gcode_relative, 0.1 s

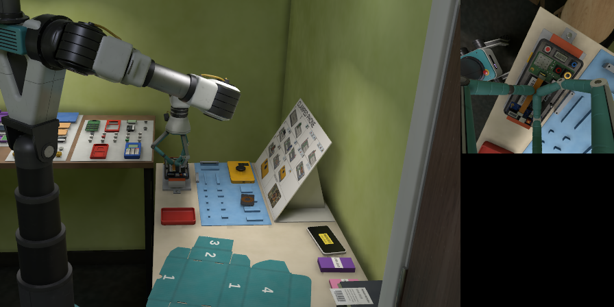R 493 -111 829, -5 4 -100, 63 -77 -6, 3, tips 0 -12 167, 5 3 167, -5 3 167. Base. Camera -912 -1261 1677, 77 50 -39, 56 -82 4

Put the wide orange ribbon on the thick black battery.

G91 G1 X-0.1 Y1.0 Z-0.7 A0.4 B0.3 C0.2 S0.0
